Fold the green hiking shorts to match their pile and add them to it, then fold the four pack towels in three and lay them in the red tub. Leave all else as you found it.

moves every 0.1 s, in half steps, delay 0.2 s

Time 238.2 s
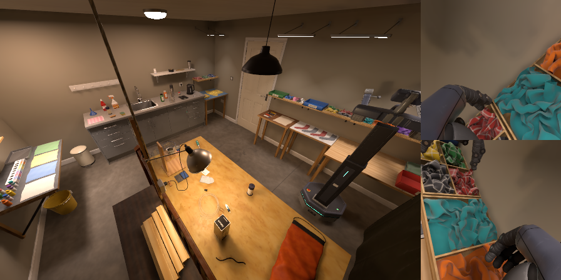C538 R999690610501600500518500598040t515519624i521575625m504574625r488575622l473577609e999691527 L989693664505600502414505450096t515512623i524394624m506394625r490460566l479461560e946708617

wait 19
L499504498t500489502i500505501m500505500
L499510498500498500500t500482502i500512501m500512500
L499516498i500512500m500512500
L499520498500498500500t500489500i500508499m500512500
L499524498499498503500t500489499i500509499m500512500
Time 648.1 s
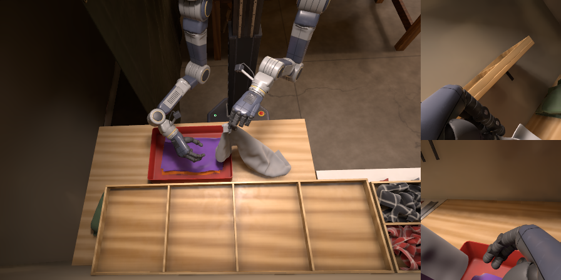C566 R477744346574567508511500401034t515522624i523571625m506571625r490540566l479539560e473718433 L511692348469584455548555569000t514456624i525449626m506455623r489457556l478458551e577717431

hold
hold
hold
hold
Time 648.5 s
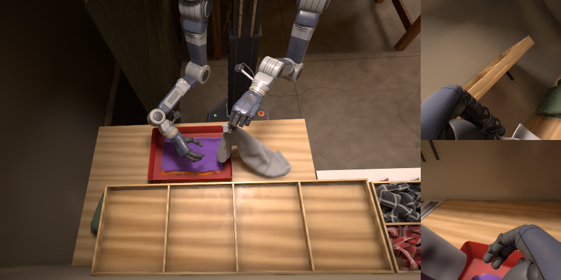C566 R477744346574567508511500401034t515522624i523571625m506571625r490540566l479539560e473718433 L511692348469584455548555569000t514456624i525449626m506455623r489457556l478458551e577717431

hold
R502498504501504498500t500495500i500505500m500505500
R505498508503508499500
R508500510503512499500
R510500511504516498500
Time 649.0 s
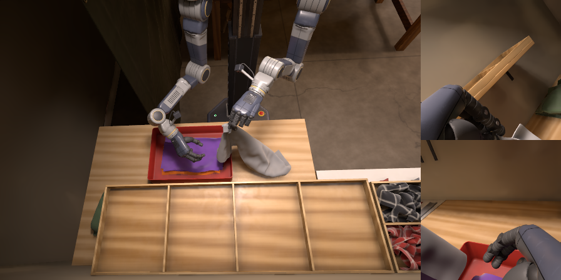C566 R477744346574567507508501400041t515519624i523575625m506575625r490540566l479539560e473719435 L511692348469584455548555569000t514456624i525449626m506455623r489457556l478458551e577717431

R509500512505518499500
R510500511505518499500
R513500510504520498500
R515502511505520499500
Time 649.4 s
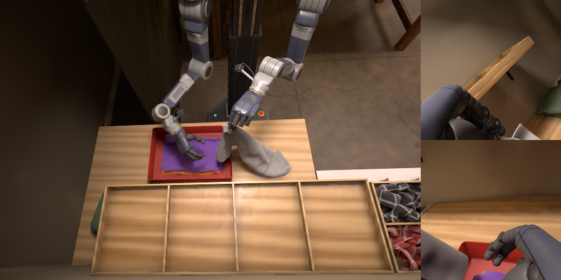C566 R479744348576565499495505400044t515518624i523576625m506576625r490540566l479539560e477720442 L511692348469584455548555569000t514456624i525449626m506455623r489457556l478458551e577717431

R515502511505520499500
R515500511504520498500
R515500511504520498500
R516502509506518497500
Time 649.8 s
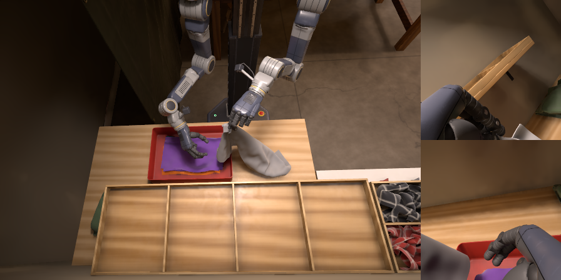C566 R482745349576564490480509402044t515518624i523576625m506576625r490540566l479539560e479720450 L511692348469584455548555569000t514456624i525449626m506455623r489457556l478458551e577717431

R517502507506518497500
R517502507504520498500
R518500508502520497500
R520500509502520497500
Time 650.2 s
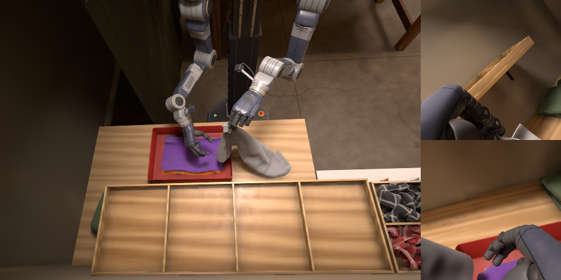C566 R485745351575564481466513407044t515517624i523576625m506576625r490540566l479539560e481720458 L511692348469584455548555569000t514456624i525449626m506455623r489457556l478458551e577717431

R519502507502520497500
R520502505502520497500
R522502506502520497500
R522502506502520497500
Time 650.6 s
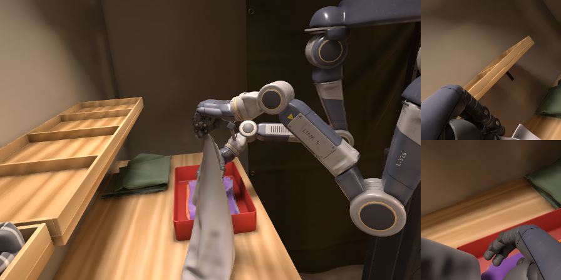C521 R494613443477562425410516541044t515517624i523576625m506576625r490540566l479539560e607586459 L493559420452584527573555458000t514456624i525449626m506455623r489457556l478458551e581584362

R508504479497520498500
R506504477497518498500
R492506477498514499500
R477510481
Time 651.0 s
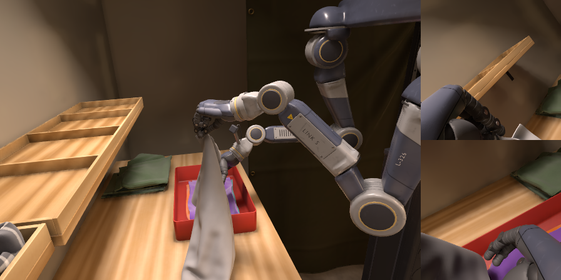C521 R495614438467561428417519553044t515517624i523576625m506576625r490540566l479539560e613584459 L493559420452584527573555458000t514456624i525449626m506455623r489457556l478458551e581584362

R473510486500502500500
R478508489
R489504495
hold
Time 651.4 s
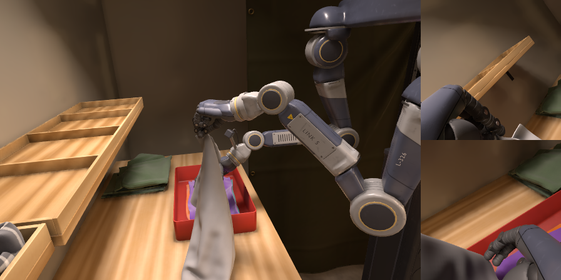C521 R490616435465561429419519556044t515517624i523576625m506576625r490540566l479539560e608586460 L492560420452584527573555458000t514456624i525449626m506455623r489457556l478458551e581584362

R503498500
hold
hold
hold
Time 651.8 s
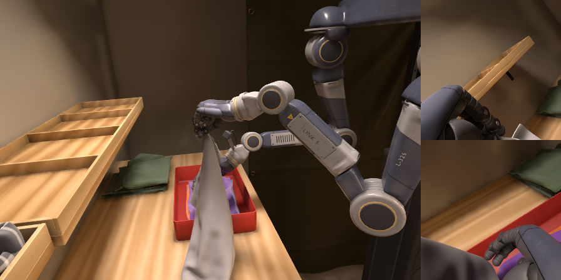C521 R489616435465561429419519556044t515517624i523576625m506576625r490540566l479539560e607586460 L493559420452584527573555458000t514456624i525449626m506455623r489457556l478458551e581584362

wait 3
Rt500506500i500495500m500495500
hold
R500498500i500495500m500495500
Rt500504500i500495500m500495500
Rt500503500i500495500m500495500
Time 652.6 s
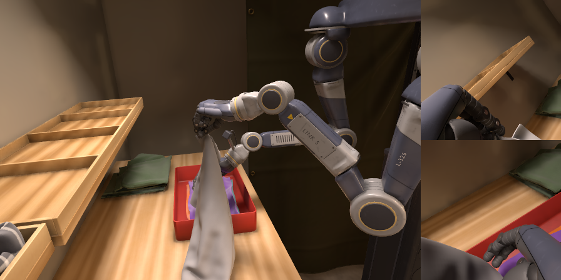C521 R489616435465561429419519556034t515522624i523572625m506572625r490540566l479539560e607586460 L493559420452584527573555458000t514456624i525449626m506455623r489457556l478458551e581584362

Rt500503500i500495500m500495500
Rt500504500i500495500m500495500
Rt500504500i500495500m500495500
Rt500504500i500495500m500495500
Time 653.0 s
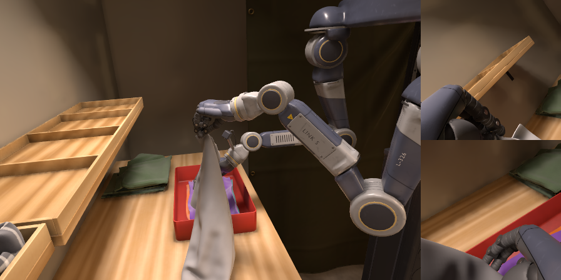C521 R489616435465561429419519556025t515526624i523566625m506566625r490540566l479539560e607586460 L493559420452584527573555458000t514456624i525449626m506455623r489457556l478458551e581584362

Rt500504500i500495500m500495500
Rt500504500i500495500m500495500
Rt500504500i500495500m500495500
Rt500504500i500495500m500494500
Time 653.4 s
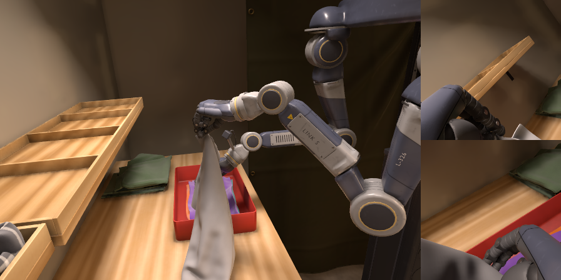C521 R489616435465561429419519556014t515531624i523560625m506560626r490540566l479539560e607586460 L493559420452584527573555458000t514456624i525449626m506455623r489457556l478458551e581584362

Rt500504500i500495500m500494500
Rt500504500i500494500m500494500
Rt500505500i500494500m500494500
Rt500505500i500494499m500495500
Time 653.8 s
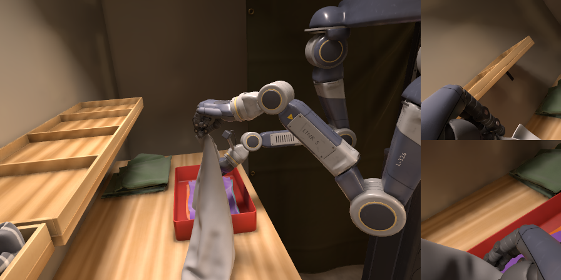C521 R489616435465561429419519556002t515536624i524554626m506553626r490540566l479539560e607586460 L493559420452584527573555458000t514456624i525449626m506455623r489457556l478458551e581584362

Rt500505500m500496499
Rt500507500i500497499
Rt501512496i498495498m499493496
Rt503529487i495486494m498485491r500501498l501501498
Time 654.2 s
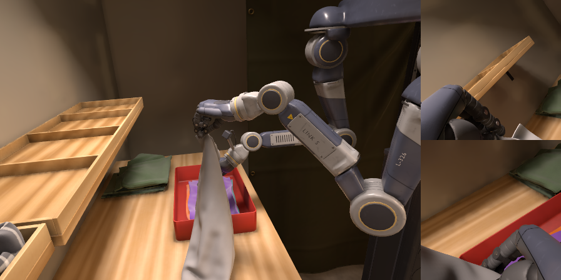C521 R489616435465561429419519556000t515537626i524549625m507550627r490540566l479539560e607586460 L493559420452584527573555458000t514456624i525449626m506455623r489457556l478458551e581584362

Rt506542475i492479489m497478485r500500497l501500497
Rt507545472i492477488m497477484r500500497l501500497
Rt507544473r500500497l501500497
R501498498r500500497
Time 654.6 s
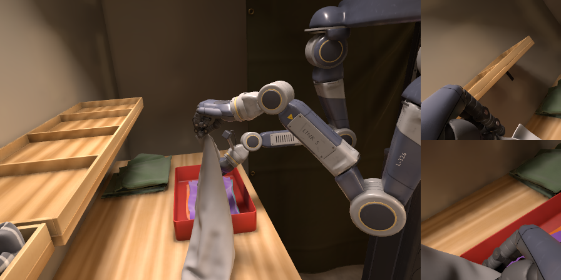C521 R489616435465561429419519556000t515540625i524548625m506549626r490540564l479539558e607586460 L493559420452584527573555458000t514456624i525449626m506455623r489457556l478458551e581584362

R500496500r500500497l500500498
Rr500500497l500500498
R500498500l500500498
Rr500501497l500501498
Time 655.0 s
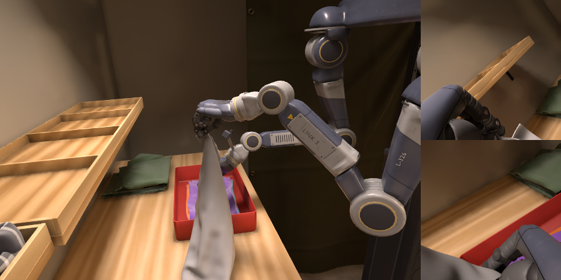C521 R489616435465561429419519556000t515541624i524547625m506548626r490540560l479539555e607586461 L493559420452584527573555458000t514456624i525449626m506455623r489457556l478458551e581584362

R500498500
Rl500501499
R500498500r499501499l500501499
hold
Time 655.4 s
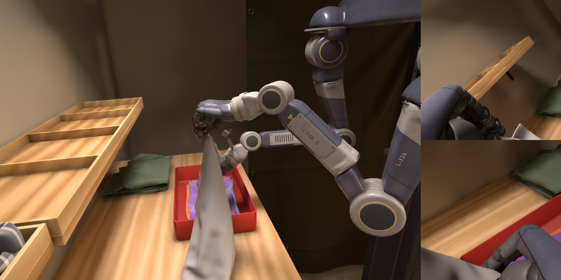C521 R488616435465561429419519556000t514541624i524547625m506548626r490541557l479540552e606586461 L493559420452584527573555458000t514456624i525449626m506455623r489457556l478458551e581584362

R501496498r499501499l500501499
R501496498r500502499
R500498500
hold
hold
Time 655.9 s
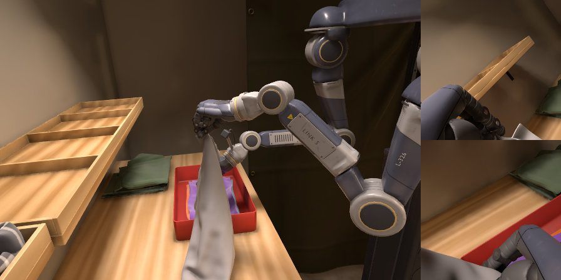C521 R488616435465561429419519556000t515541624i524547625m506548626r490543556l478541551e606586461 L493559420452584527573555458000t514456624i525449626m506455623r489457556l478458551e581584362

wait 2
R502494501503498500500 L503498492
R501490506506494499500 L502496487501498498500
R499486509509490501500 L504494481500494497500
R499482512510488502500 L505492476498494499500
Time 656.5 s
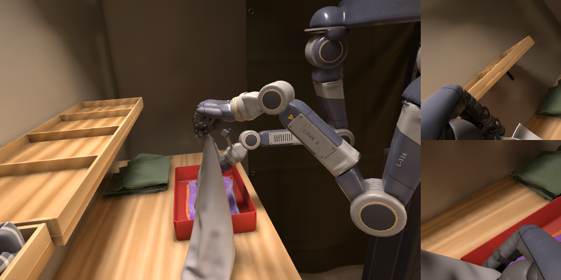C521 R488615435467562429418518554000t514541624i524547625m506548626r490543556l478541551e605586461 L493559419453584527573554459000t514456624i525449626m506455623r489457556l478458551e581584362

R501476513513488502500 L502492472498494499500
R499474512514486500500 L504492471500494497500
R498474510514486500500 L505492469500492497500
R500472507515486503500 L505492469498492499500
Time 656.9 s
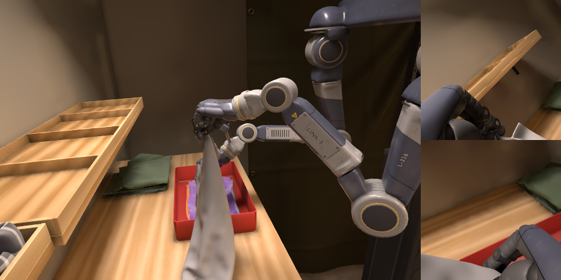C521 R487610438473568432413512548000t514541624i524547625m506548626r490543556l478541551e602587461 L493558413453585524576553462000t514456624i525449626m506455623r489457556l478458551e581585361

R500470503515486503500 L504492471498492499500
R500470500515486503500 L504490471500494497500
R501466498517488504500 L503490468500494497500
R502466497517490504500 L504492466498492499500
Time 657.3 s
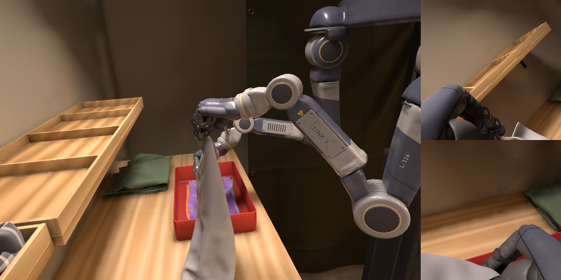C521 R487604440478575438408505539000t514541624i524547625m506548625r490543556l478541551e598587461 L493556406453586520579551466000t515456624i525449626m506455623r489457556l478458551e581585361

R503464495517490507500 L506492467498492499500
R503462495517488507500 L506492467500494497500
R503462495517490504500 L506490467500494497500
R502462497518490505500 L505490469498492499500
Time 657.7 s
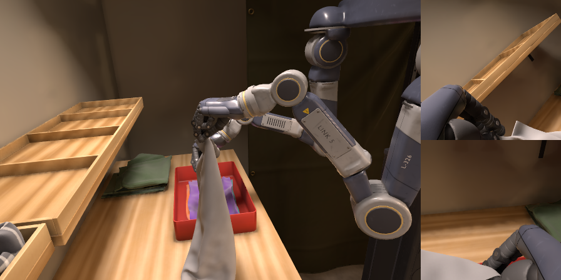C521 R487597439479582447405496532000t514541624i524547625m506548625r490543556l478541551e595588462 L494555399453587517581550470000t515456624i525449626m506455623r489457556l478458551e581585360

R502460497517490507500 L504490471500492500500
R505460496515490506500 L505490469500492500500
R505458496517490507500 L506490470498492499500
R503458495517490507500 L505490472498492499500
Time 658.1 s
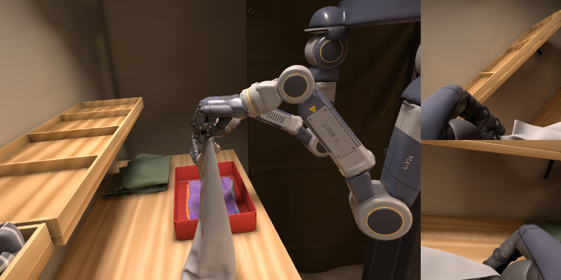C521 R487589439479587456404489524000t515541624i524547625m506548625r490543556l478541551e591588462 L494553392453587514583549475000t515456624i525449626m506455623r489457556l478458551e581584360

R505456493516492509500 L505488472500494500500
R506454492516494512500 L507488473502494501500
R506452492515494513500 L507488473502492501500
R507452490514492512500m497479486 L507488473500492503500
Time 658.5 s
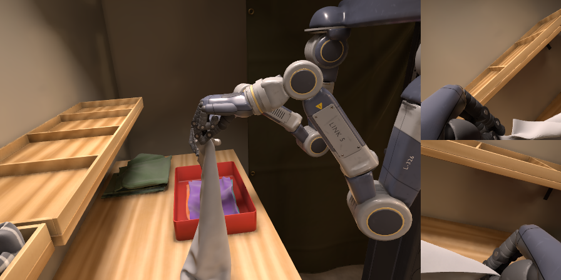C521 R488579438475591466403479516000t515542624i524547625m506548625r490543556l478541551e586588463 L495550386452587512585549479000t515455624i525449626m506455623r489457556l478458551e580584359

R507452490516492512500 L506488475499492502500
R506450487516494512500 L505488476499492502500
R506448487514494512500e468494507 L506484477500492503500
R508448489515494513500 L508484479502492501500
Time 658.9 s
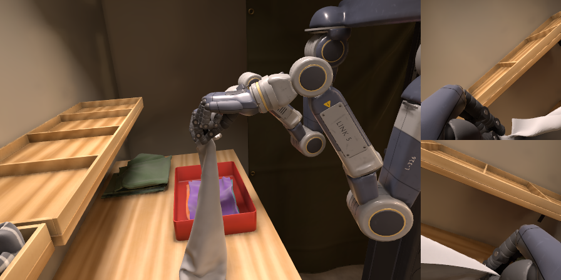C521 R489568436468592476405469508000t515542624i524547625m506547625r490543556l478541551e581587463 L496548380450586508585550484000t515455624i525449626m506455623r489457556l478458551e579584359

R508448489516494512500 L507484480502492501500
R509448487515492510500 L507482480499494502500
R508446489511494512500 L505478482499494504500
R507444490508496513500 L506474485501494506500
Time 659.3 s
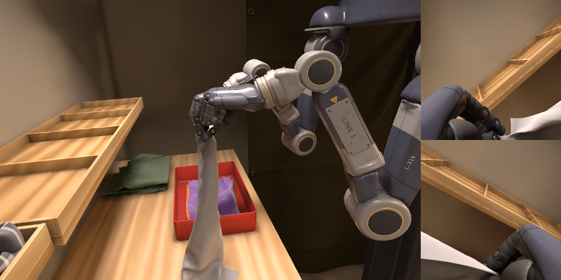C521 R490557434461591484408460499000t515542624i524547625m506547625r490543556l478541551e572585463 L497544375449586506585552489000t515455624i525449626m506455623r489457556l478458551e577583359

R508442489507496515500 L508472486499494504500
R509442487507496515500 L508468486499494504500
R510442490506498512500 L509466487501496506500
R509440491506498512500 L508464489501496506500
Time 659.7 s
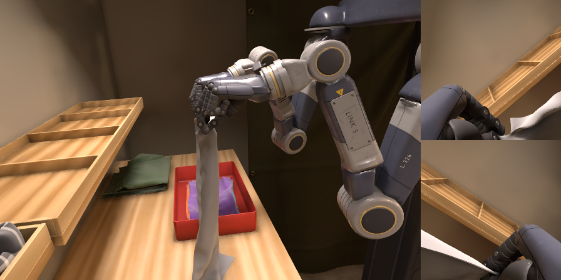C521 R491544431452587488413451494000t515542624i524547625m506547625r490543556l478541551e563582462 L498538372445584504583555493000t515455624i525449626m506455623r489457556l478458551e573582359

R509442491506496512500 L507462490501494506500
R509442494505496513500 L506460495499494504500
R507440497504496512500 L506458499499496504500
R507440500502498511500 L507454500500498507500
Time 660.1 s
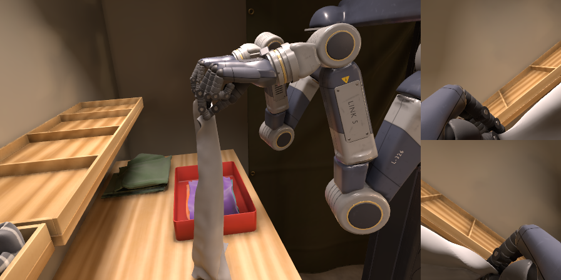C521 R492531430444582491418443490000t515542624i524547625m506547625r490543556l478541551e552577460 L499530369442581502581558497000t515455624i525449626m506455623r489457556l478458551e566578359

R507442500500498510500 L507450500501498508500
R507442500500498510500 L506446502501498508500
R506442502500500507500 L506444502500498507500
R505444503500500507500 L505442503500498507500
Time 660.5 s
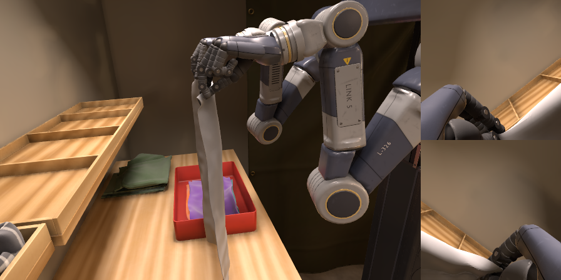C521 R492518430438578490423437488000t515542624i524547625m506547625r490543556l478541551e541568458 L499519370437578501578563498000t515455624i525449626m506455623r489457556l478458551e556571361

R504448505499498509500 L505444503500500507500
R504454505500498507500 L505450503500500507500
R505464503499500504500 L505460503501500506500
R505476503499500504500 L505470503501500506500
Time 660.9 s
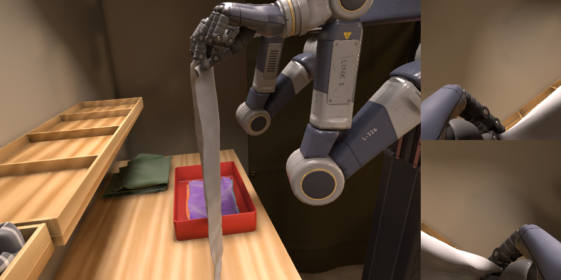C521 R493506431434574490427433488000t515542624i524547625m506547625r490543556l478541551e532559456 L500507370433574501574567499000t515455624i525449626m506455623r489457556l478458551e546562362

R503486502 L503484502
hold
hold
hold
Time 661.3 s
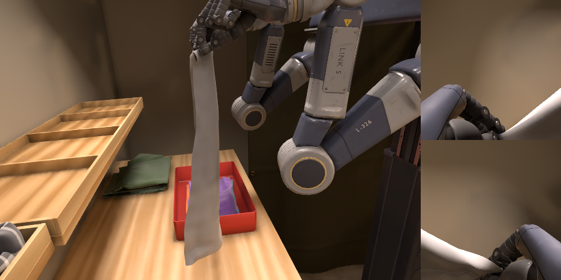C521 R493503431433573489428432488000t515542624i524547625m506547625r490543556l478541551e530556456 L500503371432573501573568499000t515455624i525449626m506455623r489457556l478458551e543558363

hold
L504498501
hold
hold
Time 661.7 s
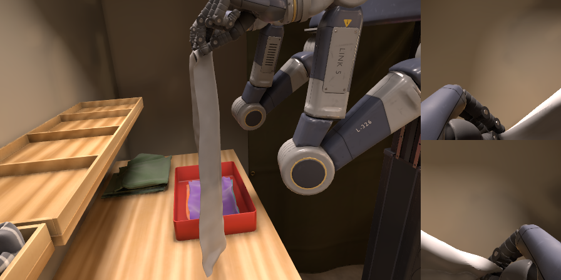C521 R493503431433573489428432488000t515542624i524547625m506547625r490543556l478541551e530556456 L500503371432573501573568499000t515455624i525449626m506455623r489457556l478458551e543559363

hold
hold
hold
hold
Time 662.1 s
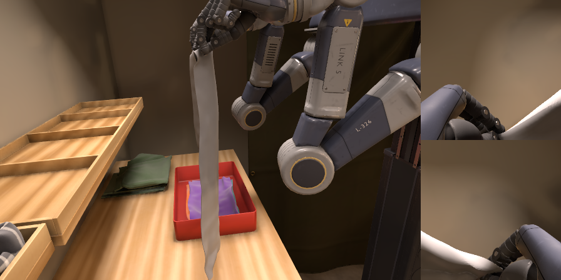C521 R493503431433573489428432488000t515542624i524547625m506547625r490543556l478541551e530556456 L500503371431573501573569499000t515455624i525449626m506455623r489457556l478458551e543558363

hold
hold
hold
hold
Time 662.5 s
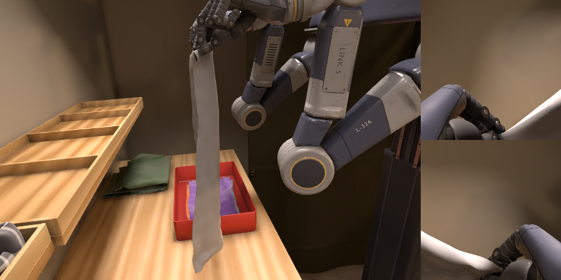C521 R493503431433573489428432488000t515542624i524547625m506547625r490543556l478541551e530556456 L500503371431573501573569499000t515455624i525449626m506455623r489457556l478458551e543558363

hold
hold
hold
hold
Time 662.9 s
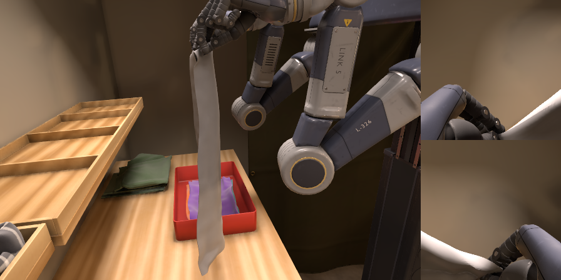C521 R493503431433573489428432488000t515542624i524547625m506547625r490543556l478541551e530556456 L500503371431573501573569499000t515455624i525449626m506455623r489457556l478458551e543558363

hold
hold
hold
hold
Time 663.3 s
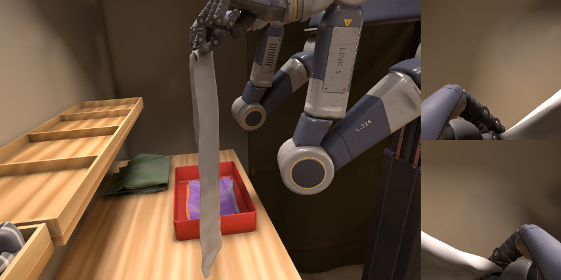C521 R493503431433573489428432488000t515542624i524547625m506547625r490543556l478541551e530556456 L500503371431573501573569499000t515455624i525449626m506455623r489457556l478458551e543558363

hold
hold
hold
hold
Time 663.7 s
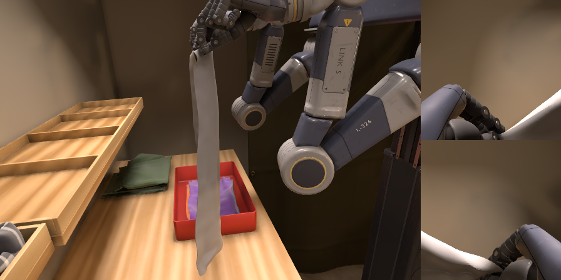C521 R493503431433573489428432488000t515542624i524547625m506547625r490543556l478541551e530556456 L500503371431573501573569499000t515455624i525449626m506455623r489457556l478458551e543558363

hold
hold
hold
hold
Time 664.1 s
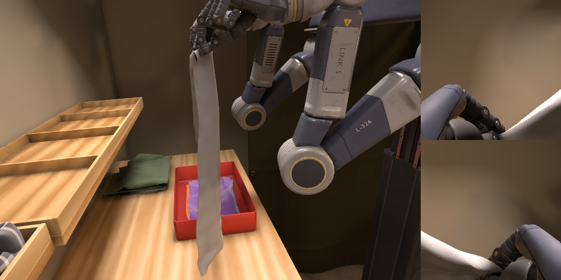C521 R493503431433573489428432488000t515542624i524547625m506547625r490543556l478541551e530556456 L500503371431573501573569499000t515455624i525449626m506455623r489457556l478458551e543558363

hold
hold
hold
hold
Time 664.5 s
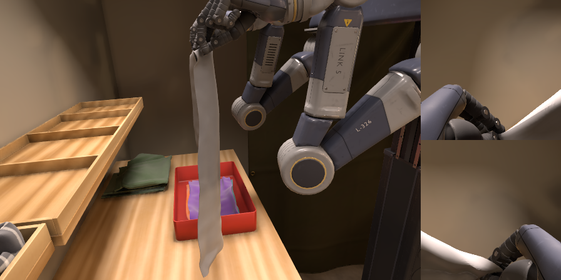C521 R493503431433573489428432488000t515542624i524547625m506547625r490543556l478541551e530556456 L500503371431573501573569499000t515455624i525449626m506455623r489457556l478458551e543558363

hold
hold
hold
R503498510e499500512 L503500510
R502498521e499500519 L504500522500502500500
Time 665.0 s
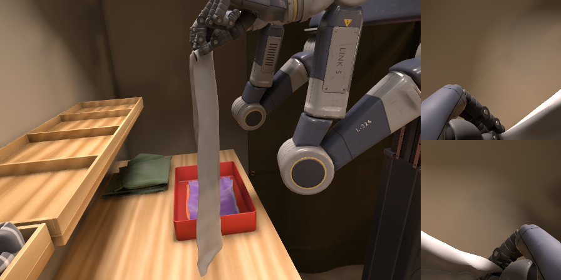C521 R493503431433573489428432488000t515542624i524547625m506547625r490543556l478541551e530556456 L500503371431573501573569499000t515455624i525449626m506455623r489457556l478458551e543558363

R503496534499502502500 L503502534500504500500
R503496544499504502500 L503502541500506500500
R503496548 L505502545500506500500
R503496551502504501500 L507502546500506503500
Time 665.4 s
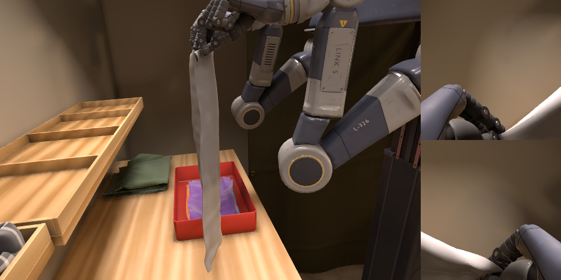C521 R493503438432573490428431489000t515542624i524547625m506547625r490543556l478541551e530556460 L500504378432573503573568497000t515455624i525449626m506455623r489457556l478458551e544559366

R503496551502504501500 L505502548500506503500
R503498551499504502500 L505502548500506500500
R503498551499504502500 L507502549500506500500
R503498551502504501500 L509502550500508503500
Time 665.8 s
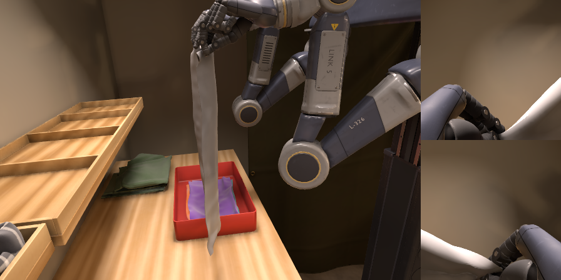C521 R492502450431572492428431491000t515542624i524547625m506547625r490543556l478541551e530557465 L500504388431572506572569493000t515455624i525449626m506455623r489457556l478458551e545560370

R506498551502504501500 L510504549500508503500
R506498551499504502500 L511504547502508501500
R509500550499504502500 L511502547502508501500
R509500550500504503500 L513502548500508503500
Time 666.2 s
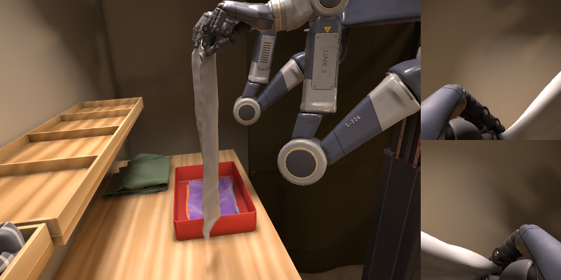C521 R493502461431572494428430494000t515542624i524547625m506547625r490543556l478541551e531557471 L502505400431572510571570490000t515455624i525449626m506455623r489457556l478458551e547561374

R511500550 L515502548500506503500
R514500549500502503500 L518502547500506503500
R517502549500504503500 L518502547502508501500
R518504547 L519504545502508501500
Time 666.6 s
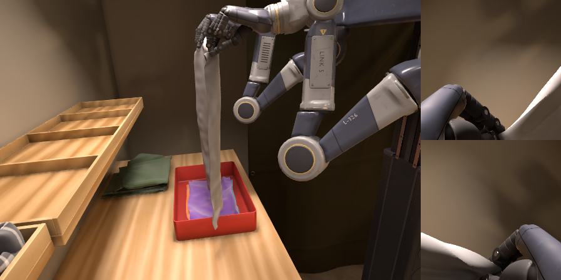C521 R495503473429571495430429495000t515542624i524547625m506547625r490543556l478541551e533559476 L504506411430570514569571486000t515455624i525449626m506455623r489457556l478458551e549562378

R519504545500502503500 L520502544500508503500
R521504547500504503500e521510532 L523504543500508503500
R522504545e528512544 L526504543500508503500
R524504546500502503500e534514546 L526504543500508503500
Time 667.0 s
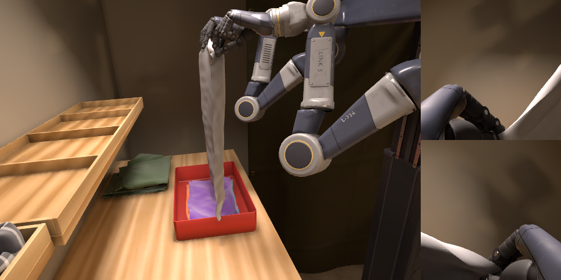C521 R498504484428569497431428497000t515542624i524547625m506547625r490543556l478541551e537560482 L508507422430569518567572482000t515455624i525449626m506455623r489457556l478458551e551562382

R525506544500502503500e537516541 L527506541502508501500
R526508543499504502500e541518536 L530508538502508501500
R528510540499504502500e544520531 L533510533500508503500
R531514536502504501500e548522526 L535516530499508502500
